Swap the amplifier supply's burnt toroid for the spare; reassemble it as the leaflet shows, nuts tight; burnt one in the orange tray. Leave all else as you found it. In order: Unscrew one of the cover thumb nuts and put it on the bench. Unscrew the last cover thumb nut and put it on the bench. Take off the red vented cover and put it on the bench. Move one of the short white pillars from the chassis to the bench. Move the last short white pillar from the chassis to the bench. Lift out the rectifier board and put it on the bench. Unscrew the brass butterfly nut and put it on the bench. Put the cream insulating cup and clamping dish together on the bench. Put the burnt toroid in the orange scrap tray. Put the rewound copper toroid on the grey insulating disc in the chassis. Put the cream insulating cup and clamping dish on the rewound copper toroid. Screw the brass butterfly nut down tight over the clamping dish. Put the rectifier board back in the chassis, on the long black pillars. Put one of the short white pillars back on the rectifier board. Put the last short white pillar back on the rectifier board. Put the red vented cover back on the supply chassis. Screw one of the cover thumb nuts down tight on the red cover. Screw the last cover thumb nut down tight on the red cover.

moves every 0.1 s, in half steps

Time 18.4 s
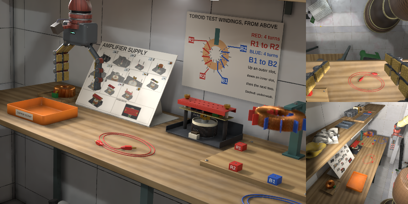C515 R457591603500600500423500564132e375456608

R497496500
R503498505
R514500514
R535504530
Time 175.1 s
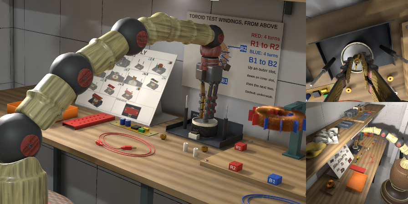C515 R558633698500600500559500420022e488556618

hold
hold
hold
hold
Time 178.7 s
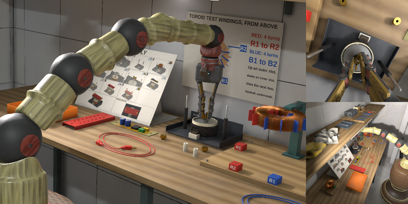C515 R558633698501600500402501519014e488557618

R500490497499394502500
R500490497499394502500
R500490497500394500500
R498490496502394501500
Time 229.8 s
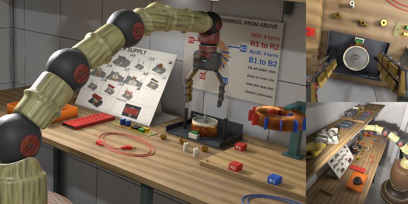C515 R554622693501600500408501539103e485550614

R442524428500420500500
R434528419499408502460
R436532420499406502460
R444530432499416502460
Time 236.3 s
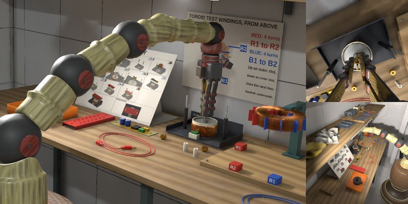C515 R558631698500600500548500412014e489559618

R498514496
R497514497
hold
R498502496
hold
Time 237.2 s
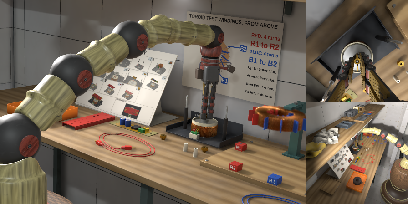C515 R558633698500600500511500401014e489559618

R500502497500614500500
R500502497500614500500
R500502497500614500500
R500502497500614500500
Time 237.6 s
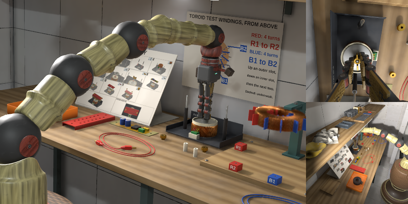C515 R558633698500600500437500423014e489559618

R500502497500614500500
R498502496500614500500
R498502496500614500500
R498502496500614500500
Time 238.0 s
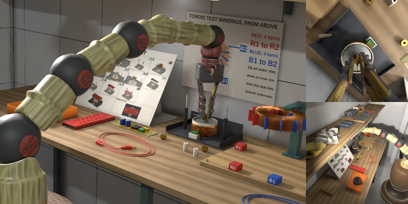C515 R559633698500600501400500491014e489559618

R498502496500614500500
R497502497500616500500
R497500497500616500500
R497500497500614500500
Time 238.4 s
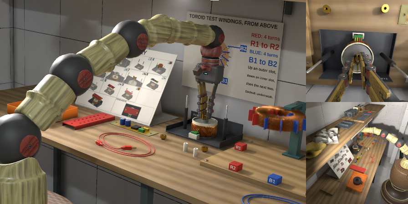C515 R558633698500600501419500558014e489558618

R497500497500614500500
R497500497500614500500
R497500497500614500500
R497500497500614500500
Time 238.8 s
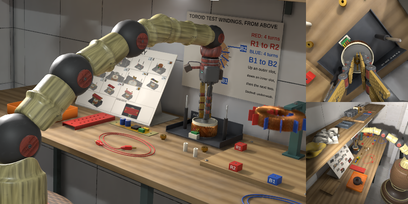C515 R558633698500600500494500600014e488558618

R498500499500614500500
R498500499500614500500
R498500499500614500500
R498500499500614500500
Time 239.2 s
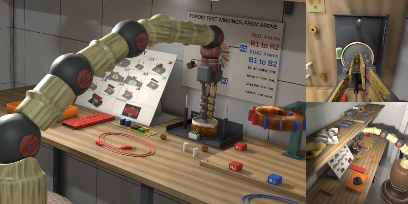C515 R558633698500600500567500574014e488558618

R498500499500614500500
R498500499500614500500
R498500499500614500500
R498500499500614500500
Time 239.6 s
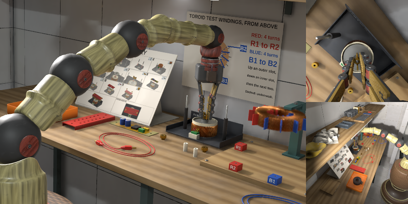C515 R558633698500600500600500504014e488558618

R498500499500610500536
R498500499500586500500
R498500499500558500500
R498500499500528500500
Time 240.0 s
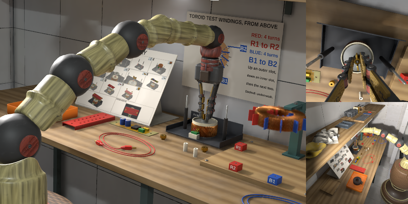C515 R558633698500600500589500454016e489558618

R500498497500510500500
hold
hold
hold
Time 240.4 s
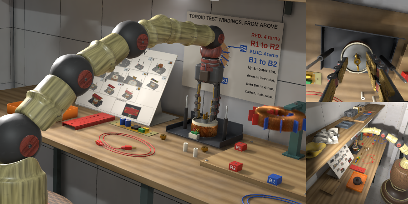C515 R558633698500600500587500450050e489558618

hold
hold
R498496496500454500500
R498496496500410500500
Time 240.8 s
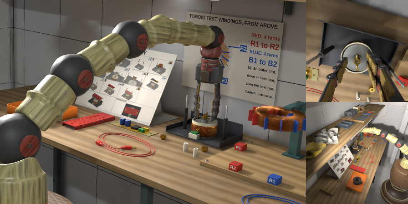C515 R558633698500600500595500469050e489558618

R498496496500386500500
R498498496500386500500
R498496496502384501500
R498496496502384501500
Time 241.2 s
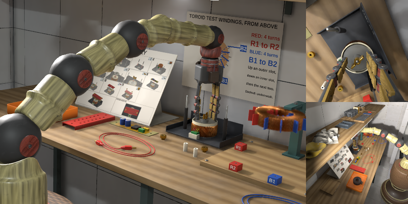C515 R558633698500600500588500548050e488558618

R500496497500384500500
R500496497500386500500
R500496497500386500500
R498496496500384500500
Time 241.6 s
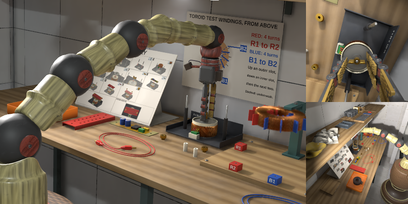C515 R558633698500600500535500594050e488558618

R498498496500384500500
R500496497500384500500
R500496497500386500500
R500496497500386500500
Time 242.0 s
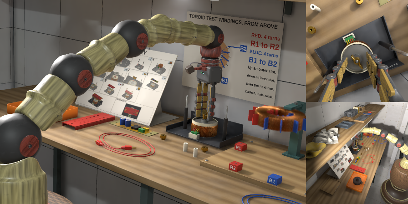C515 R558633698500600500447500585050e488558618

R500496497500386500500
R500496497500384500500
R500496497500384500500
R500498497500384500500
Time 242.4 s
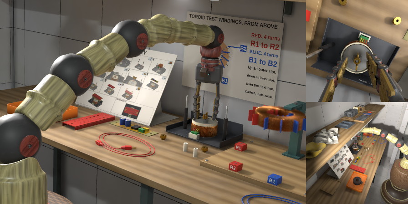C515 R558633698500600500404500529050e488558618

R500496497500386500500
R498496499499386502500
R498496499500384500500
R497498497500384500500
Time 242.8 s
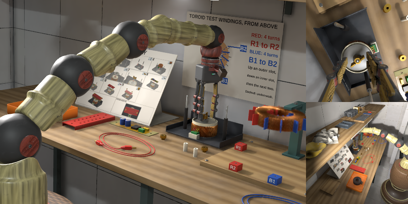C515 R559633698500600500419500441050e489559618

R498498496502384501500
R498496496500386500500
R498498496500386500500
R497496497500384500500
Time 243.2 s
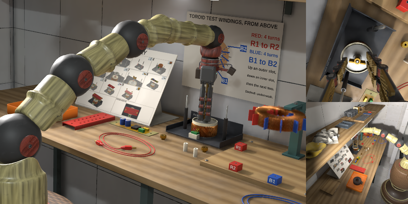C515 R558633698500600500487500401050e488558618

R497496497500384500500
R500496497500390500460
R498496496502416501460
R498496496502444501460
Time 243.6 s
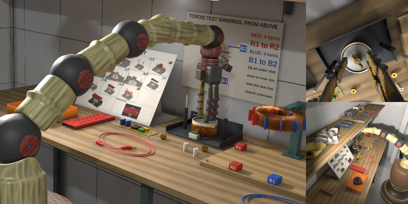C515 R558633698500600500553500415050e488558618

R498496496500472500500
hold
R498498499500500500460
hold
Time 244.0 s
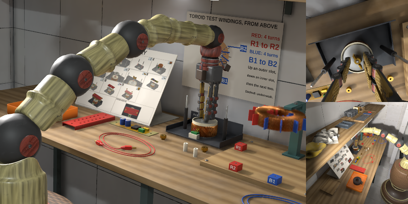C515 R558633698500600500559500419030e488558618

hold
hold
R498494499
hold
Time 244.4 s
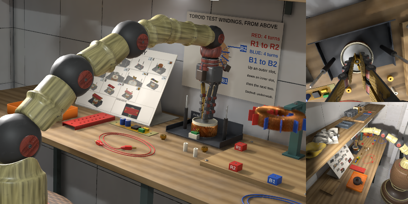C515 R558633698500600500559500419015e489558618

hold
R498494499500546500500
R498494499500592500500
R498494499501614498500
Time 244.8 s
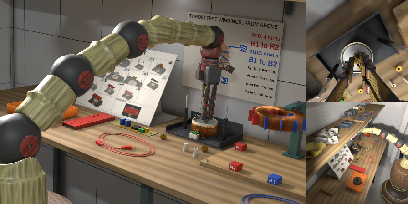C515 R558633698500600500523500403014e489559618

R500494497501616498500
R500494497500616500500
R500494497500616500500
R500494497500616500500
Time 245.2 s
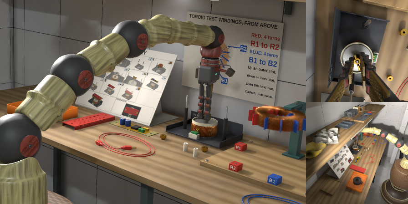C515 R558633698500600500445500417014e489558618

R500494497500616500500
R500494497500616500500
R500494497500616500500
R500494497500616500500
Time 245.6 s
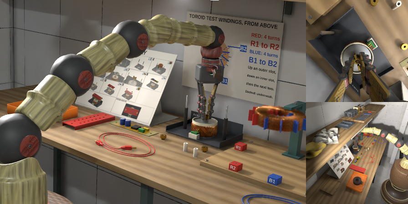C515 R558633698500600500401500484014e489558618

R498494496500616500500
R498494496500616500500
R498494496500616500500
R498494496500614500500
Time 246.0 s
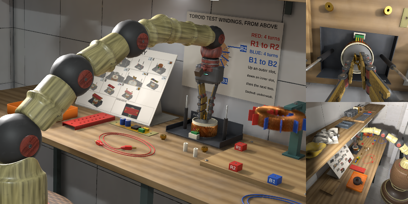C515 R558633698500600500421500561014e489558618

R498494496500614500500
R497494497500616500500
R497494497498616499500
R497494497500616500500
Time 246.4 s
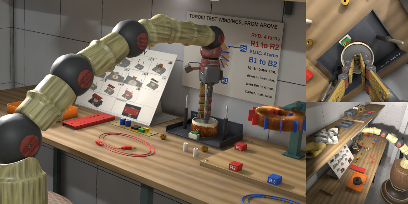C515 R558633698500600500490500599014e488558618

R497494497500616500500
R497494497500616500500
R497494497500616500500
R497494497500616500500
